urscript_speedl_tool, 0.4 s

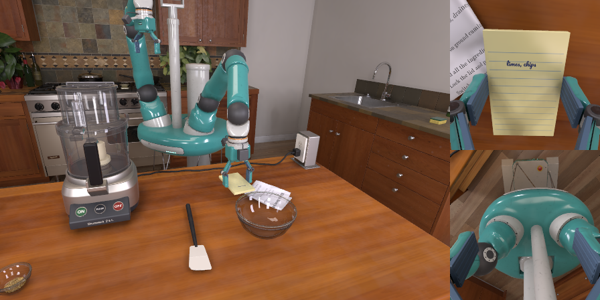R -322 41 1152, 0 100 0, -90 0 44, 96. L 55 430 785, 3 100 -8, -92 0 -40, 75. Camera 493, 1 37 93, 100 -3 0

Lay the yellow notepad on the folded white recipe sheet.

speedl(in_tool([0.000, 0.000, 0.000, 0.00, 0.00, 0.00]), a=5) # right
rq_move(0) # right
speedl(in_tool([0.053, -0.116, 0.006, 0.05, 0.00, -0.69]), a=5) # left
rq_move(71) # left
